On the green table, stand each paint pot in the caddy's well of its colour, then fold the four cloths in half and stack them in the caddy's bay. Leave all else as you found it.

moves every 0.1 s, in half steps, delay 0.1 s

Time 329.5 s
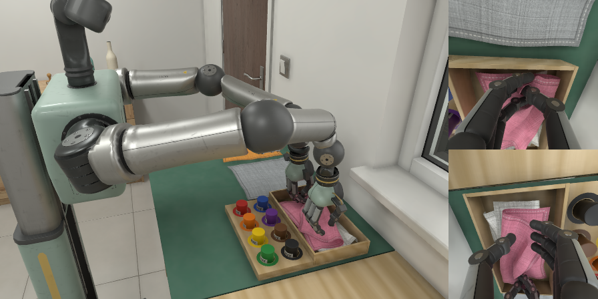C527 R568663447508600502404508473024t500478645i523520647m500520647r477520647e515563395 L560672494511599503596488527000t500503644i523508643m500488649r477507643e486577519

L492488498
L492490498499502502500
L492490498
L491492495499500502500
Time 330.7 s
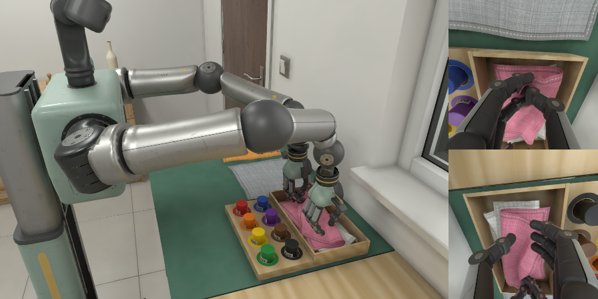C527 R568663447508600502404508473024t500478645i523520647m500520647r477520647e515563395 L555668489505600501596494527000t500503644i523508643m500488649r477507643e485575518

L487498494499500504500
L487500494499500504500
L485500494499500504500
L485500494499500504500
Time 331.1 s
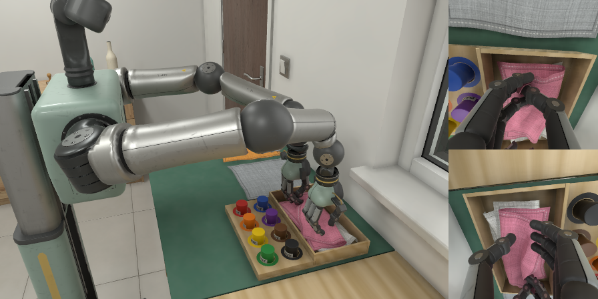C527 R568663447508600502404508473024t500478645i523520647m500520647r477520647e515563395 L553668488503600501596497527000t500503644i523508643m500488649r477507643e485575517

L485500494
L487500494499500502500
L489500495499500504500
hold
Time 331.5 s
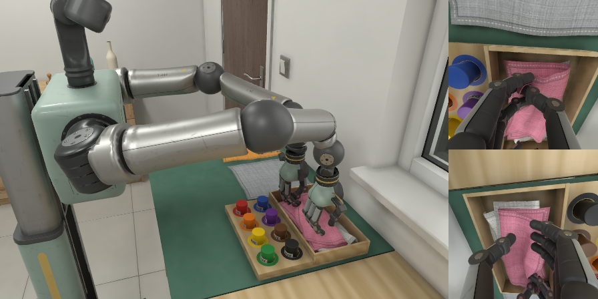C527 R568663447508600502404508473024t500478645i523520647m500520647r477520647e515563395 L551669487501600500596499527000t500503644i523508643m500488649r477507643e485575517

L494498500
hold
L495498503
hold
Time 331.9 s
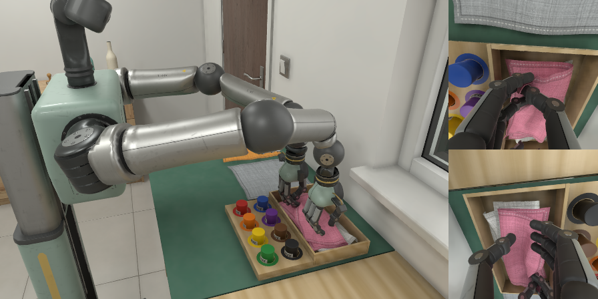C527 R568663447508600502404508473024t500478645i523520647m500520647r477520647e515563395 L551669486500600500596500527000t500503644i523508643m500488649r477507643e485575516

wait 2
L494500500t500487493m500517493
L494500500498500501500t500493495i500495501m500513494r500495501
L493500502497500503500t500504499i500485503m500504496r500486503
Lt500512501i500483503m500499497r500482503
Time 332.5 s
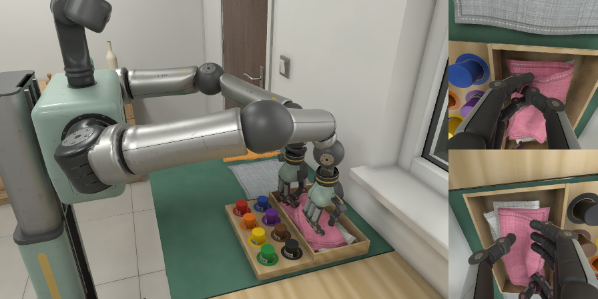C527 R568663447508600502404508473024t500478645i523520647m500520647r477520647e515563395 L550669486499600499596501527000t500503644i523506643m500488649r477506643e486575516

L493498502499500502500t500503502i500491503m500507498r500492503
L489496501499500502500t500505502i500494502m500504499r500494502
L487496501499500502500t500505501i500494501m500499500r500495501
L487494503499500502500t500509500i500491500m500493499r500491500
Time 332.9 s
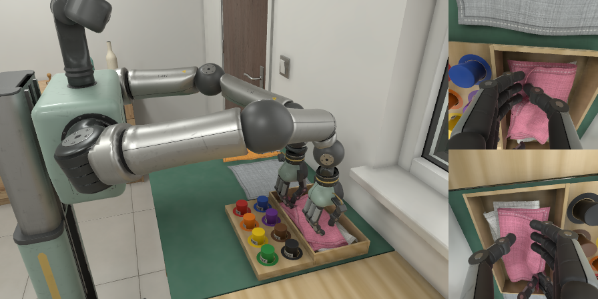C527 R568663447508600502404508473024t500478645i523520647m500520647r477520647e515563395 L549669486497600499596503526001t500510645i523493647m500491647r477493646e486575516

L487492501499500502500t500501500i500499500m500499500r500499500
L487488501t500501500i500498500m500498500r500498500
L487486501t500503500i500496500m500496500r500496500
L487482503501500498500t500507500i500492500m500492500r500492500e497480510
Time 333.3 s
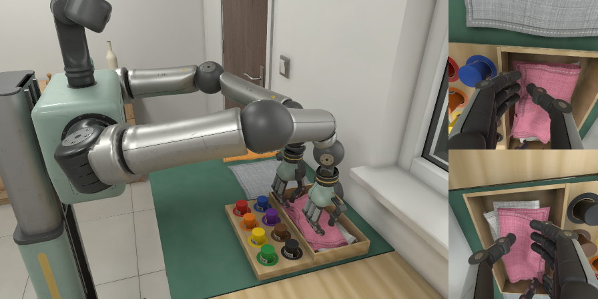C527 R568663447508600502404508473024t500478645i523520647m500520647r477520647e515563395 L547668486496600498596504526008t500514645i523488647m500488647r477488647e485574518

L487482503501500496500t500500499i500499500m500499500r500499500e497478512
L491478504502500494500t500502499i500498500m500499500r500498500e498488516
L495474505502500494500t500504500i500497500m500497500r500497500e496486514
L497470505502500492500t500508500i500492500m500492500r500492500e496482514
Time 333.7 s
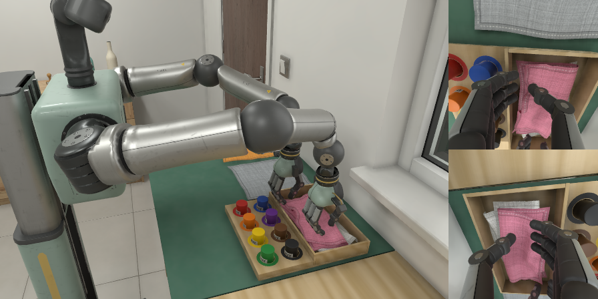C527 R568663447508600502404508473024t500478645i523520647m500520647r477520647e515563395 L546664486499600499596502526015t500517645i523484647m500484647r477484647e485570522

L497468505502500492500t500511500i500490500m500489500r500489500
L498474506502500494500t500511500i500489500m500489500r500489500
L497482503501500496500
L498488501501500496500t500505500
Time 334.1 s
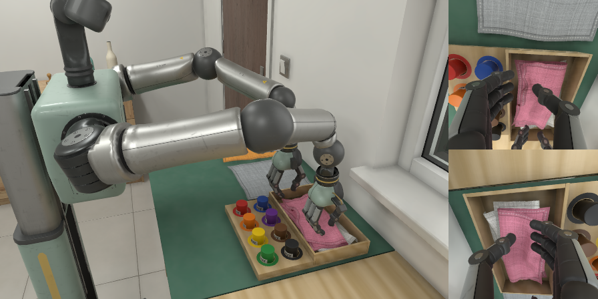C527 R568663447508600502404508473024t500478645i523520647m500520647r477520647e515563395 L546658487504600501596496526034t500526645i523475647m500474647r477474647e484565526

hold
L498500501
hold
hold
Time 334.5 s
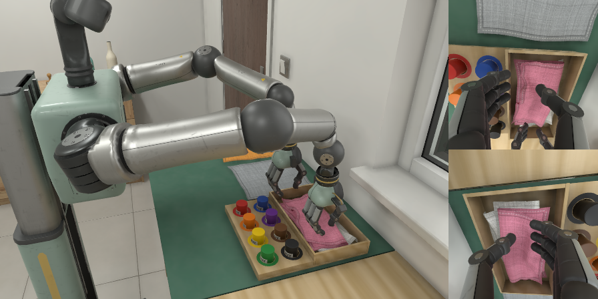C527 R568663447508600502404508473024t500478645i523520647m500520647r477520647e515563395 L546657487505600501596495526043t500531645i523470647m500470647r477470647e483564527

hold
R497500497505500503500
R497500495511500507500t500502500i500498500m500498500r500498500
R496504491517500513500t500503499m500498499r500498499
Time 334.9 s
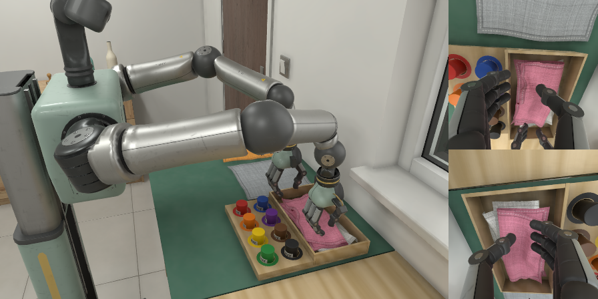C527 R567663447505600506404506474024t500478645i523520647m500520647r477520647e515563392 L546657487505600501596495526043t500531645i523470647m500470647r477470647e483564527

R497506487523500516500t500506498i500496499m500496499r500496499
R498508485524500519500t500501500i500499500m500499500r500499500
R497506487526500519500
R495508488524500517500
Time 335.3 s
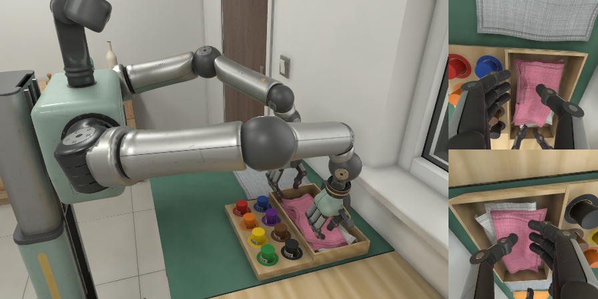C527 R567665444491597524403498474019t500481644i523517647m500518647r477518646e514569385 L546657487505600501596495526043t500531645i523470647m500470647r477470647e483564527

R494508490523498516500
R495510495515498512500
R497510497509500506500
R496512499503502505500
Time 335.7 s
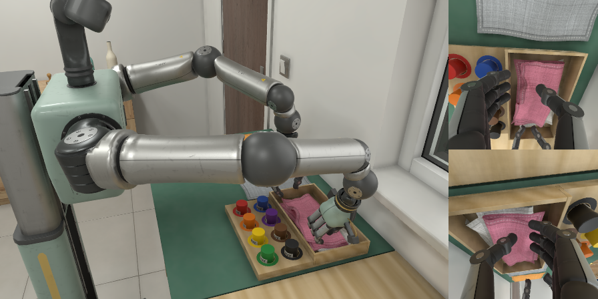C527 R566667443482592535404492473020t500481645i523518647m500518647r477518647e515573383 L546657487505600501596495526043t500531645i523470647m500470647r477470647e483564527

R496514499
R496514501
R496512501
R498508501498500501500
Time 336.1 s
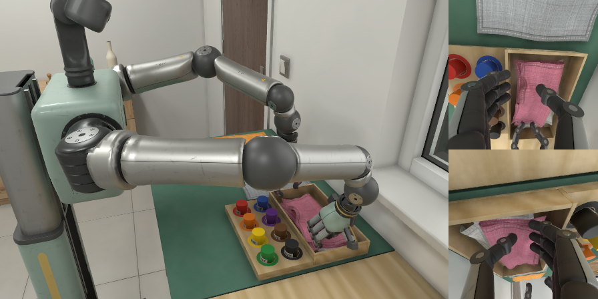C527 R566670442481592536404491474020t500481645i523518647m500518647r477518647e515575384 L546657487505600501596495526043t500531645i523470647m500470647r477470647e483564527

R498506501
R497506503
R498504501500500500500t500498500i500502500m500502500r500502500
R498502501t500494500i500506500m500505500r500505500
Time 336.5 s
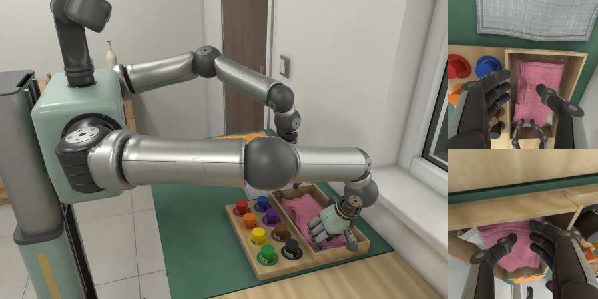C527 R566672443481592535404490474020t500481645i523518647m500518647r477518647e515576385 L546657487505600501596495526043t500531645i523470647m500470647r477470647e483564527

R498500499m500506500r500506500
R500500500i500505500
R499498502i500504500m500502500
R499498502501500498500i500503500
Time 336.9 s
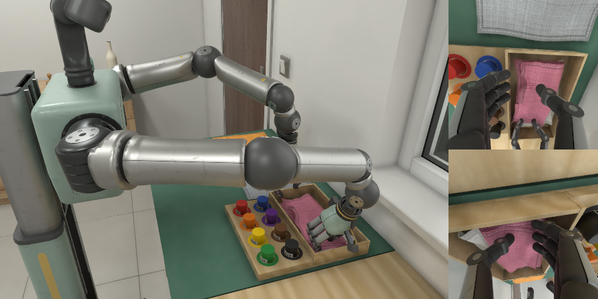C527 R567673442481592535404490473031t500475645i523523646m500524647r477524647e516577386 L546657487505600501596495526043t500531645i523470647m500470647r477470647e483564527

R499498502
R499498502501500498500
R501498502t500498500i500503500m500502500r500502500
R501498502501500498500t500494500i500507500m500505500r500505500
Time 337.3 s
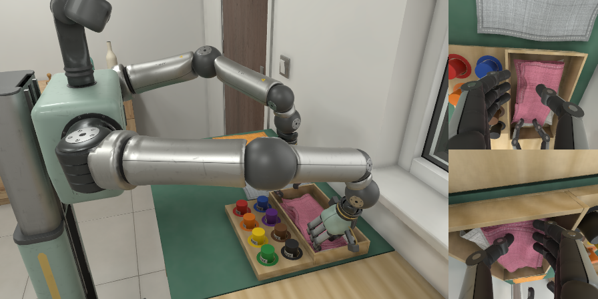C527 R568673443482592535404491473032t500474645i523526646m500524647r477524647e516577386 L546657487505600501596495526043t500531645i523470647m500470647r477470647e483564527

Rt500493500i500509500m500507500r500506500
R499498502i500508500r500505500
R499498502501500498500i500506500
R499498502i500499500
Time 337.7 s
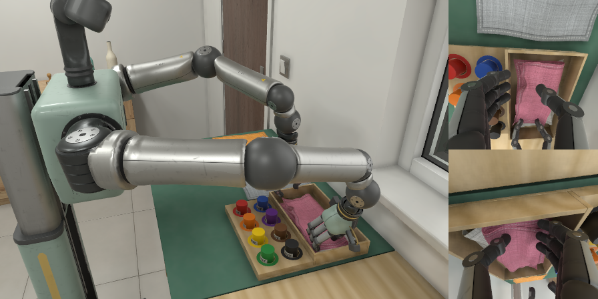C527 R568673443482592535404492473044t500469645i523533646m500530647r477530647e516577386 L546657487505600501596495526043t500531645i523470647m500470647r477470647e483564527

R499498502
R501498502501500498500i500497500
Ri500498500
Ri500498500
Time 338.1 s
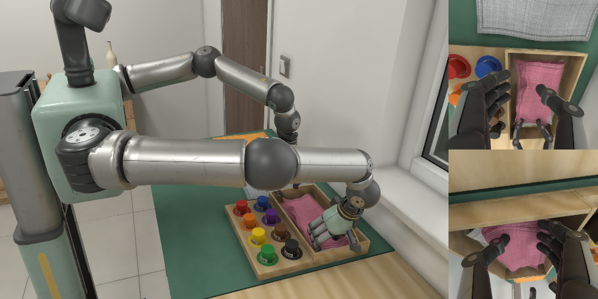C527 R569673443483592536404493473045t500468645i523532646m500531647r477531647e516577386 L546657487505600501596495526043t500531645i523470647m500470647r477470647e483564527

R498498501
Ri500498500
R498498501
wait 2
R498494501
R498488501
R497482503
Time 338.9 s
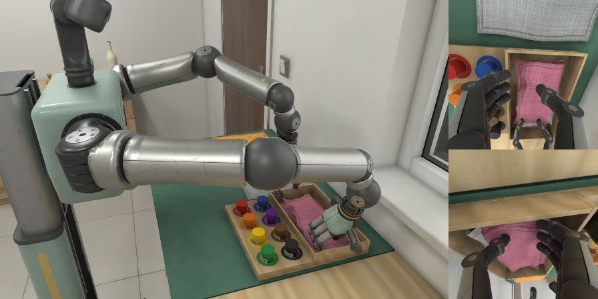C527 R569672443483592536404493473045t500468645i523531646m500531647r477531647e516576386 L546657487505600501596495526043t500531645i523470647m500470647r477470647e483564527

R497480505
R496478507499500498500
R495476509495500497500t500498500i500502500m500502500r500502500
R494472515486500492500t500495500i500505500m500505500r500505500
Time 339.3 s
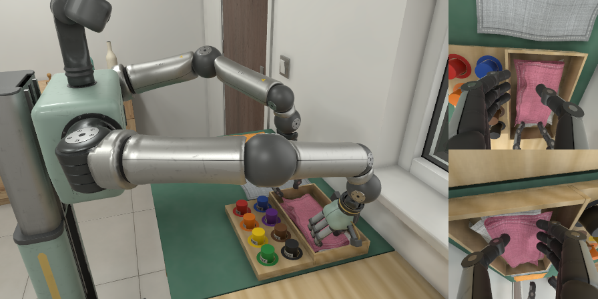C527 R569668444484592535404494473046t500468645i523531646m500531647r477531647e515574386 L546657487505600501596495526043t500531645i523470647m500470647r477470647e483564527

R490470522479500486500t500495500
R486466527476500483500i500504500
R484466527475500485500
R485466525473500484500r500501500
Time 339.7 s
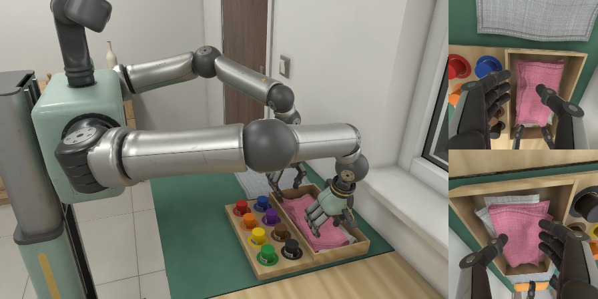C527 R568663448492597522403498474054t500464645i523535646m500535647r477535647e515568389 L546657487505600501596495526043t500531645i523470647m500470647r477470647e483564527

R487470524475500485500
R488474522481498487500
R490482516486498490500
R494490509491500494500
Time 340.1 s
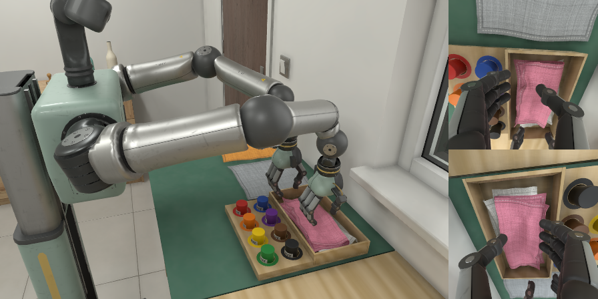C527 R566657453503600505404504473055t500463645i523536646m500536647r477535647e515561398 L546657487505600501596495526043t500531645i523470647m500470647r477470647e483564527

hold
hold
hold
hold
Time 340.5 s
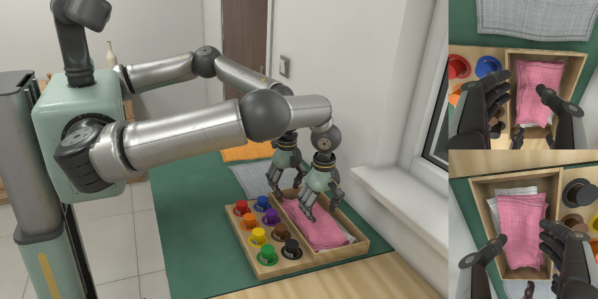C527 R566656453506600501404506473055t500463645i523536646m500536647r477535647e514560400 L546657487505600501596495526043t500531645i523470647m500470647r477470647e483564527

R491498516499500502500 L492498521
R487498532t500498500i500502500m500502500r500502500 L488498544499500502500t500502500i500499500m500499500r500499500
R482498551499500502500t500495500i500505500m500505500r500505500 L483496570t500505500i500495500m500495500r500495500
R477498562499500504500t500495500i500505500m500505500r500505500 L481498586498500501500t500508500i500492500m500492500r500492500
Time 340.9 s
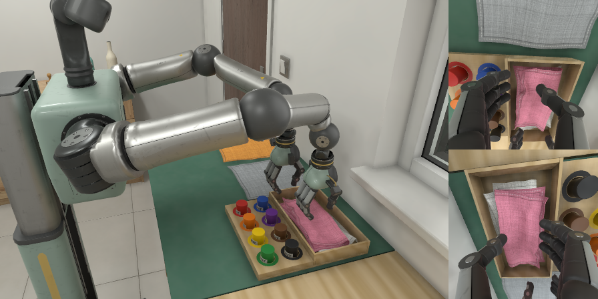C527 R564656460504600501404505473058t500462645i523537646m500537647r477537647e515560405 L544657496504600501596496526046t500533645i523469647m500469647r477469647e482564534

R476498568 L479498592498500501500t500510500i500490500m500490500r500490500
R476498568499500502500 L477498593499500504500
R477498564499500502500 L478498589
R477498564499500504500t500499500 L478498589501500502500
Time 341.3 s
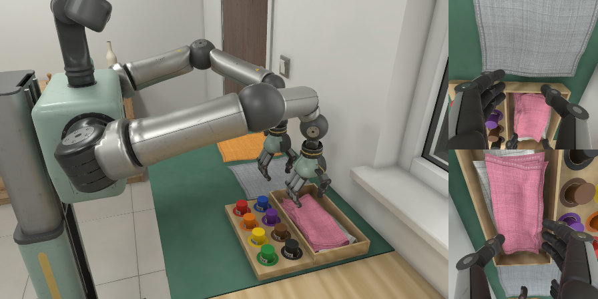C527 R560656473502600501404502473064t500458645i523540646m500540647r477540647e514561414 L540657513502600500596498527063t500541645i523460647m500460647r477460647e478563547

R476500566 L480496590501500502500e475492545
R476500566499500502500 L480498590499500504500e475492541
R476502566499500502500 L481500586
R476506568t500498500i500502500m500502500r500502500 L480504582t500502500i500498500m500498500r500498500
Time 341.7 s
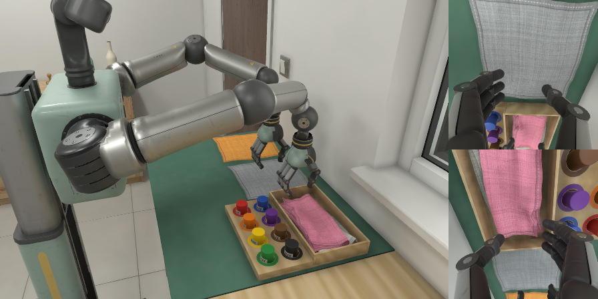C527 R555656490500600500404500473065t500458645i523540646m500540647r477540647e510565433 L536657535500600499596500526065t500542645i523459647m500460647r477460647e470561562

R473512569t500495500i500505500m500505500r500505500 L484510576t500505500i500495500m500495500r500495500
R471514571t500495500i500505500m500505500r500505500 L487514571501500502500t500505500i500495500m500495500r500495500
R473516569500500500500m500504500r500504500 L487516565m500496500
R475520564i500502500 L488518559
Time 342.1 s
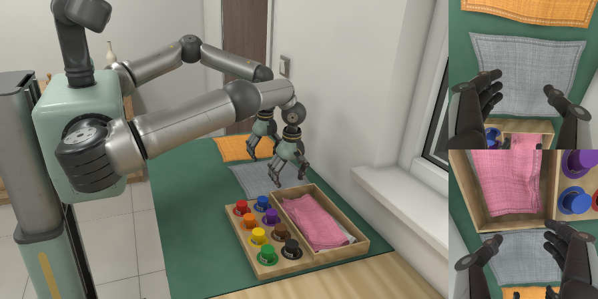C527 R550659506499600499404499473073t500454645i523545646m500545647r477545647e503571450 L533660552499600499596501526073t500546645i523455647m500455647r477455647e465563569

R479524546502500501500e461538562 L491522543
R484528527t500499500e471536540 L494526523t500501500
R491530512e478536529 L498530508
R494532507500500500500e481534526 L499532502
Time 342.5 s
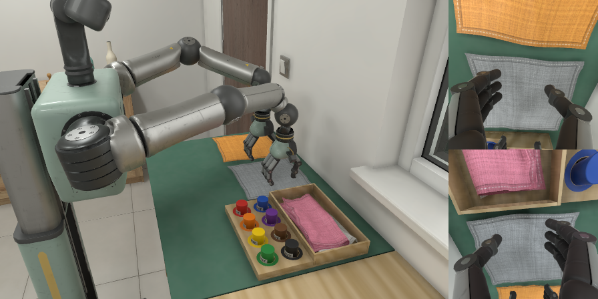C527 R547665514499600500404499473075t500453645i523546646m500546647r477546647e498576458 L532665559499600499596501526075t500547645i523455647m500454647r477455647e464565571

R495526505 L499524502
R493518502 L497518503
R494506498
hold
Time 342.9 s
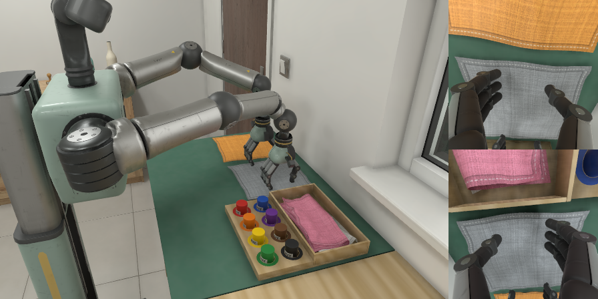C527 R546670516499600499404499473075t500453645i523546646m500546647r477546647e495581462 L532671560499600500596501526075t500547645i523455647m500454647r477455647e465568571

L499498496
hold
hold
hold
hold
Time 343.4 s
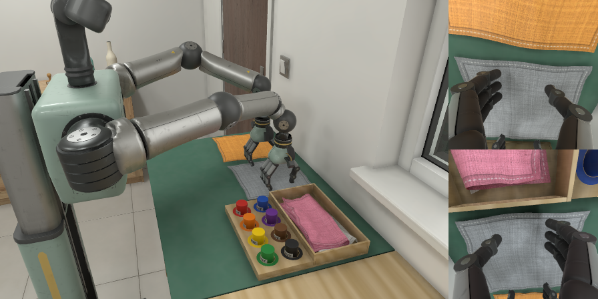C527 R546670516499600499404499473075t500453645i523546646m500546647r477546647e495581462 L532671559499600500596501526075t500547645i523455647m500454647r477455647e465569571

hold
R496498491 L499498496
R497498489 L500498494
hold
hold
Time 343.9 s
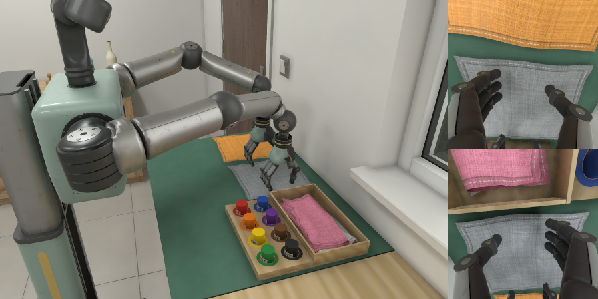C527 R546670515499600499404499473075t500453645i523546646m500546647r477546647e495581461 L532671559499600500596501526075t500547645i523455647m500454647r477455647e465569571

hold
R495502495 L496502499
R496508493 L499506498
R498514493 L499512498
R498516493 L499516498
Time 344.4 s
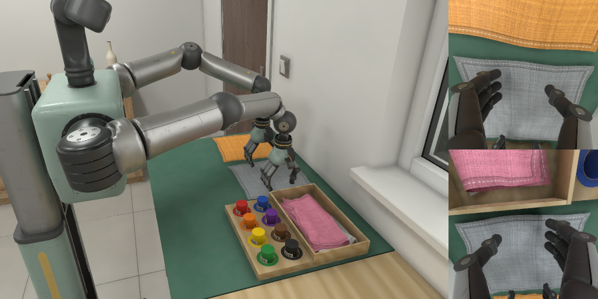C527 R546671515499600499404499473075t500453645i523546646m500546647r477546647e496581461 L532672559499600500596501526075t500547645i523455647m500454647r477455647e465569571

R498514493 L498516499
R498510493 L499510498
R497508495 L499508498
R495506495 L499506498
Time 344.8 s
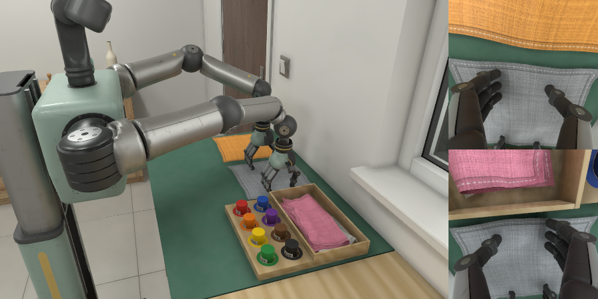C527 R547675514499600499404499473075t500453645i523546646m500546647r477546647e495583461 L532675559499600500596501526075t500547645i523455647m500454647r477455647e466571571

R495504495 L499504498
L499502498
R495500495
hold
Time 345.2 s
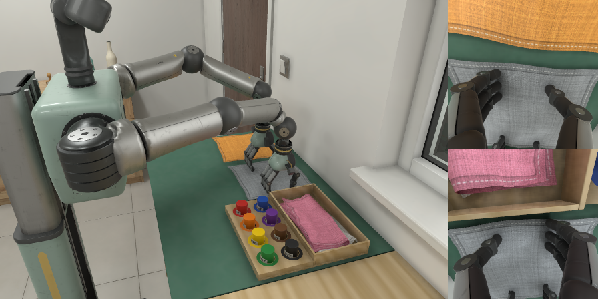C527 R547676515499600499404499473075t500453645i523546646m500546647r477546647e495584461 L533676559499600500596501526075t500547645i523454647m500454647r477455647e466572570

hold
R497502495 L499502498i500499500
R497504495
R495504495 L497504497
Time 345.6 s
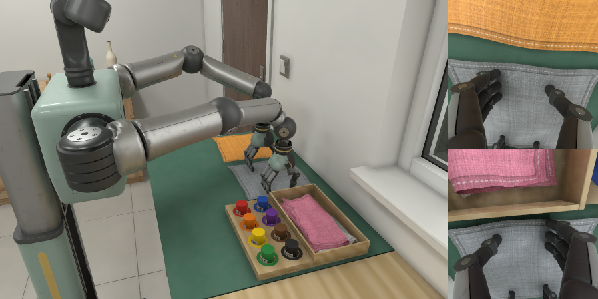C527 R547676515499600499404499473075t500453645i523546646m500546647r477546647e495585461 L533676559499600500596501526075t500547645i523454647m500454647r477455647e467572570

Rt500499500 Lr500499500
hold
Rt500498501 Lm500499500
hold
Rt500501500i500499500 L499502498i500501500m500501500r500501500
Rt500506500i500497500m500497500r500497500 Lt500495500i500503500m500503500r500503500
Rt500512499i500494500m500494500r500494500 Lt500490499i500506500m500505500r500505500
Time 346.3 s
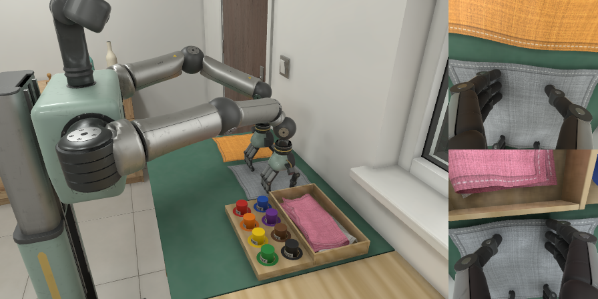C527 R547676515500600500404500473075t500453645i523546646m500546647r477546647e495585461 L532677559499600500596501526075t500547645i523455646m500455647r477455646e467572570

Rt500516499i500492500m500492500r500492500 Lt500487499i500507500m500507500r500507500
Rt500514499 Lt500490499
Rt500509500i500494500m500494500r500494500 Lt500494500i500507500m500507500r500507500
Rt500505500r500496500 Lt500499500i500505500m500505500r500505500
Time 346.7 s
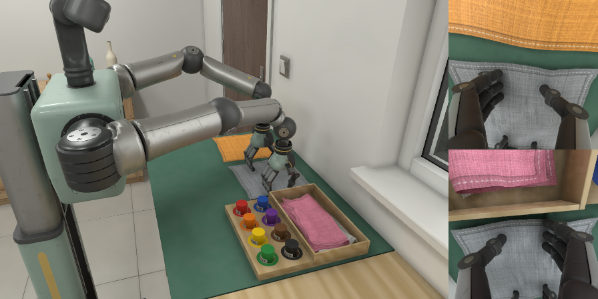C527 R547676515499600500404499473060t500463644i523540646m500541647r477540647e495585461 L532677559498600500596502526061t500537644i523458646m500458647r477459646e467572570

Rt500499500i500499500m500499500r500499500 Lt500503500i500502500m500502500r500502500
Rt500494500i500502500m500502500r500502500 Lt500506500i500500501m500499500r500499500
Rt500493500i500503500m500503500r500503500 Lt500507500i500499500r500498500
Rt500492501i500504501r500504500 Lm500499500
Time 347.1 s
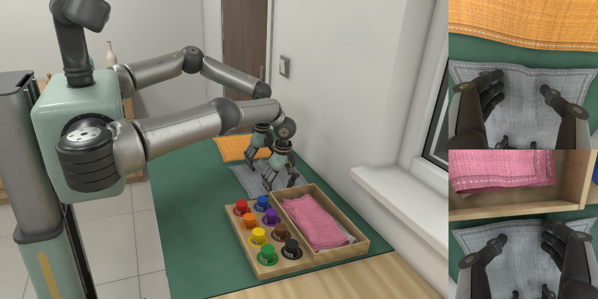C527 R547676514499600500404499473059t500463644i523539646m500539647r477539647e495585461 L532676559498600500596502526063t500539644i523458647m500459647r477459646e467572570

Rt500491501i500504501m500503500 Lm500499500
Rt500491501i500504500m500503500r500504500 Lr500499500
Rt500490501m500501500r500501500
Rt500490500i500505500
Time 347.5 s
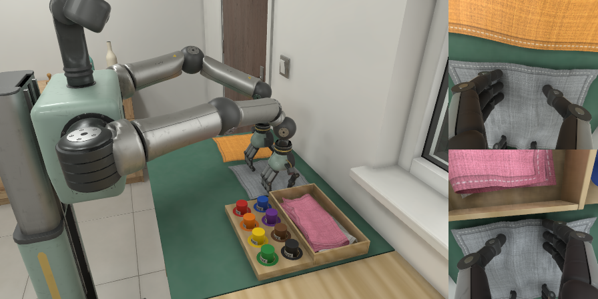C527 R547676514499600499404499473064t500461645i523541647m500542647r477543647e495585461 L532677559499600500596501526068t500543644i523457646m500458647r477458646e467572570

Rt500489500r500499500
Rt500492500i500499500m500498500r500497500 Lt500499500r500500501
Rt500501500i500499500m500499500r500499500 Lt500495500i500503500m500503500r500503500
Rt500509500i500496500m500496500r500497500 Lt500490500i500505500m500505500r500505500
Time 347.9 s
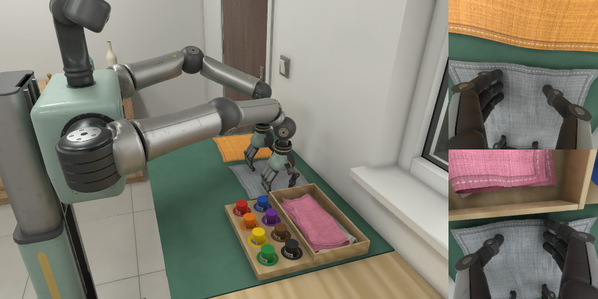C527 R547676515499600499404499473067t500457645i523543647m500542647r477542647e495585461 L532676559499600500596501526068t500543644i523457646m500458646r477458647e467572570

Rt500515499i500494500m500494500r500494500 Lt500488499i500507500m500507500r500507500
Rt500518497i500491499m500492499r500492499 Lt500485498i500510500m500510500r500510500
Rt500518497i500490499m500491499r500491499 Lm500509499r500509499
Rt500515497i500490499m500491499r500491499 Li500509499m500509499r500509499
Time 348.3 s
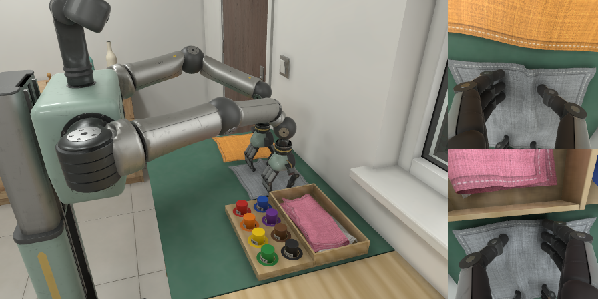C527 R547676514499600500404499473052t500468644i523538646m500537646r477537646e495585461 L532676559498600499596502526051t500531644i523462646m500462647r477462647e467572570

Rt500508500 Lt500497500i500508499m500507499r500507499
Rt500502501i500493500m500494500 Lt500500501i500508500m500504500
Rm500495500 Lt500501501r500503500
Rt500498501r500497500 Lt500502501
Rt500497501m500497500r500499500 Lt500502501i500506500m500500501r500500501
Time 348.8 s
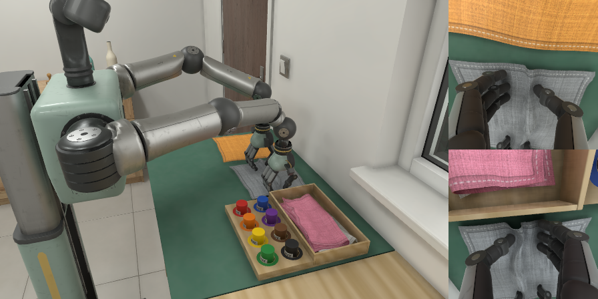C527 R546676514499600499404498473036t500477643i523532646m500531646r477529646e495585462 L532676559498600500596502527039t500527644i523464647m500471646r477471646e467572570

Rt500493501i500499500m500500501r500501500 Lt500505501i500504500m500498501r500498501
Rt500489502i500501501m500502501r500504501 Lt500507501i500502500m500496501r500496501
Rt500488502i500502501m500503501r500505501 Lt500507501m500496500r500495500
Rt500488502i500502501m500503500 Lm500495500r500495500
Rt500488501i500502500m500503500r500502500 Li500504500m500495500r500495500
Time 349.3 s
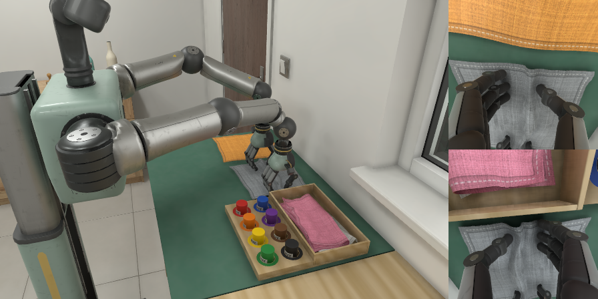C527 R546676514499600499404499473042t500472644i523533646m500532647r477532646e495585462 L532676559499600500596501527045t500532645i523463647m500469647r477469646e467572570

Rt500489501i500502500m500503500 Lt500503500
Rt500489501 Li500505500m500497500r500497500
Rt500490501i500502500 Lt500503500
Li500506500m500499500r500498501
